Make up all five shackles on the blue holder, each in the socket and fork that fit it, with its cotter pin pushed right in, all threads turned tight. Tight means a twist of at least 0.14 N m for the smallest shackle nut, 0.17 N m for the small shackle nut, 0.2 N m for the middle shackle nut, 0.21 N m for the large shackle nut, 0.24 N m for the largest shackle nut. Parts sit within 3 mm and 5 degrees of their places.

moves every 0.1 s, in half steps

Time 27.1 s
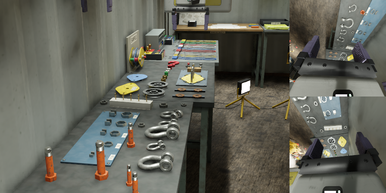C518 R445528636500600500401500517094e507429625 L534539564500600500401500517094e613503578

R502506498500504498500
R505514497501508496500e499516484
R509522496501510496500e501526476
R511532496501512494500e500532469
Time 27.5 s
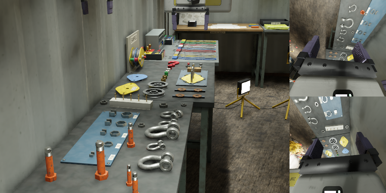C518 R446531635502600500402502521094e507432622 L534539564500600500401500517094e613503578

R513540497501518494500e497540467
R515548495502522492500e496550460
R519554496504524493500e496558458
R519562498504526493500e497568454
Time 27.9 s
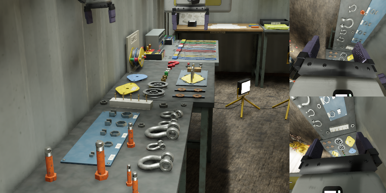C518 R450541634507600501407506536094e506443614 L534539564500600500401500517094e613503578

R520568502504528493500e497578454
R519572506504532493500e497586454
R521576508503534495500e498594459
R520580512501534494500e500602461
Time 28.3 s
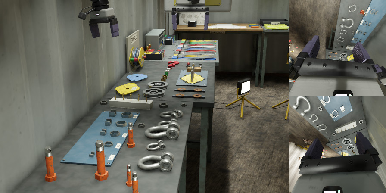C518 R453554635512599502416509554094e506461605 L534539564500600500401500517094e613502578

R518584520503534496500e499608467
R517584526502536498500e501614474
R518582532502536498500e504618480
R516582540502534500500e505616487
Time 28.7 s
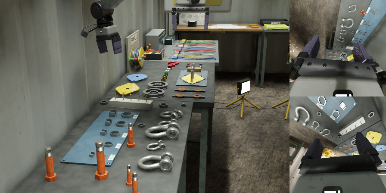C518 R458574640515599500436510576094e506485599 L534539564500600500401500517094e613503578

R513578546504532503500e505614497
R510574549503532505500e507616506
R510570553501530504500e508616512
R509564557501528506500e508610520
